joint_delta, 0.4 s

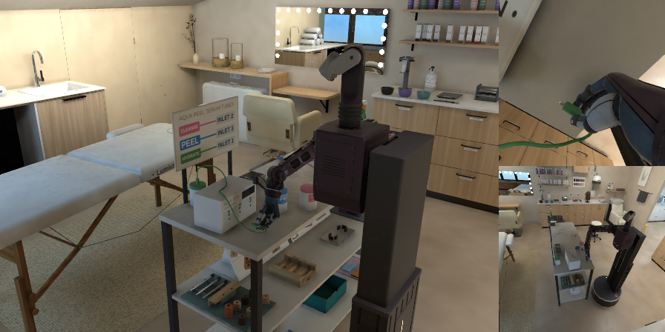R joints 69 48 -106 103 -93 45 -35, 415 -76 917, 1 88 -48, -10 -47 -88, 8, tips 12 30 105, 20 51 106, 5 49 105, -9 36 47, -18 35 43. Torso joints 793. Base. Camera -468 1121 1713, 57 -74 -35, -79 -61 0

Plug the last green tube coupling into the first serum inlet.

R525433483483429545506492t503521492i498490497m499491496r500500500l500500500 B500500500
